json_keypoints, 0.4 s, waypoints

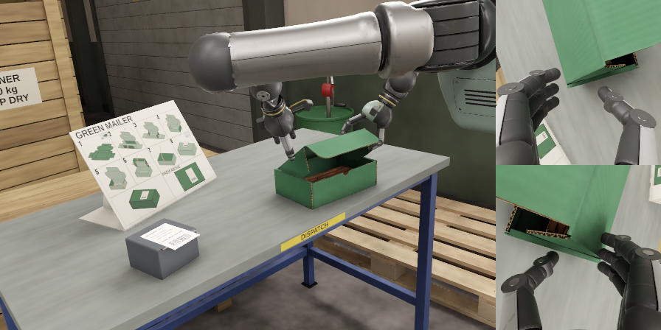R 569 -138 113, 34 49 -80, 77 35 54, 54, tips 0 -37 145, 23 38 147, 0 35 146, -23 35 147. L 573 134 173, 29 -49 -82, -78 38 -50, 54, tips 0 37 145, 23 -33 146, 0 -35 147, -23 -35 147. Base. Camera -346 906 541, 78 -54 -33, -59 -80 -8
{"right": {"points": [528.4, -196.9, 209.0, 540.2, -150.5, 92.8, 597.5, -124.8, 132.7], "thumb": [0.0, -36.9, 145.2], "index": [23.0, 37.7, 147.1], "middle": [0.0, 35.2, 146.5], "ring": [-23.0, 34.8, 146.7]}, "left": {"points": [538.2, 192.9, 270.9, 544.6, 148.0, 153.8, 602.2, 119.8, 191.3], "thumb": [0.0, 37.0, 145.0], "index": [23.0, -32.5, 146.3], "middle": [0.0, -35.0, 146.8], "ring": [-23.0, -34.7, 146.7]}, "base": [0.0, 0.0, 0.000]}

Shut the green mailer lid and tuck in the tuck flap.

{"right": {"points": [522.9, -200.5, 198.7, 534.3, -154.4, 82.5, 591.5, -128.7, 121.9], "thumb": [0.0, -37.3, 144.9], "index": [23.0, 29.8, 145.8], "middle": [0.0, 35.4, 146.4], "ring": [-23.0, 35.1, 146.7]}, "left": {"points": [532.4, 150.7, 348.5, 531.0, 111.6, 229.3, 592.3, 84.8, 260.1], "thumb": [0.0, 36.9, 145.1], "index": [23.0, -35.0, 146.3], "middle": [0.0, -34.9, 146.8], "ring": [-23.0, -35.0, 146.7]}}
